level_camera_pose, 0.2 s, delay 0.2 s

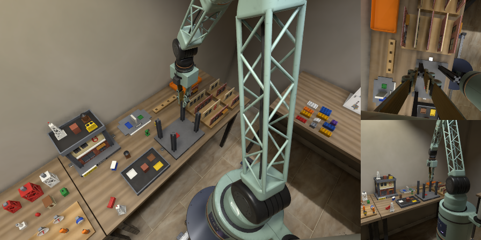R 21 756 692, 0 100 0, 71 0 -71, 21. Base. Camera 930, 1 80 60, 100 -1 0
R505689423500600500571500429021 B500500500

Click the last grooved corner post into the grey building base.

R505689423500600500570500429032
